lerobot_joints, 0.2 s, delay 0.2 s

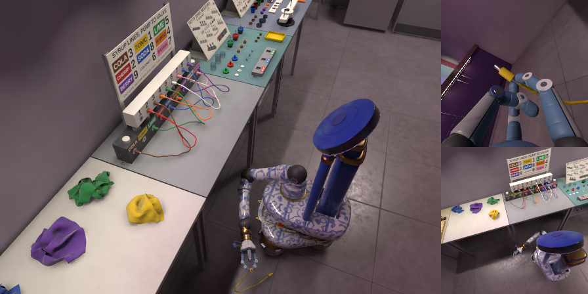R joints 8 117 69 112 -4 6 59, 150 525 411, -46 89 -7, 4 -6 -100, 17, tips 0 28 100, 10 4 147, -9 4 147. Torso joints 97. Base. Camera 9 1226 2169, 27 -62 -74, -92 -39 -1
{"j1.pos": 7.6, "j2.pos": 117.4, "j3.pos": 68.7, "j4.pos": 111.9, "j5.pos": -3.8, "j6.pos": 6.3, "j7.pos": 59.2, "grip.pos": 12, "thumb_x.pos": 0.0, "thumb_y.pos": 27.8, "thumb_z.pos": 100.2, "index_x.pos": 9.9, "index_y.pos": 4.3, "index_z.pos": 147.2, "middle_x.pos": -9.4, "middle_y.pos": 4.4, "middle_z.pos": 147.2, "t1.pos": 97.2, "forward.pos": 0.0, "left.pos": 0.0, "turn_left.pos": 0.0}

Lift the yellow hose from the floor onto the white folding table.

{"j1.pos": 7.2, "j2.pos": 118.3, "j3.pos": 73.0, "j4.pos": 117.0, "j5.pos": 45.0, "j6.pos": 2.5, "j7.pos": 12.0, "grip.pos": 1, "thumb_x.pos": 0.0, "thumb_y.pos": 27.8, "thumb_z.pos": 100.2, "index_x.pos": -0.6, "index_y.pos": 2.2, "index_z.pos": 142.6, "middle_x.pos": 1.8, "middle_y.pos": 2.6, "middle_z.pos": 142.3, "t1.pos": 97.0, "forward.pos": -0.3, "left.pos": 0.0, "turn_left.pos": 0.0}
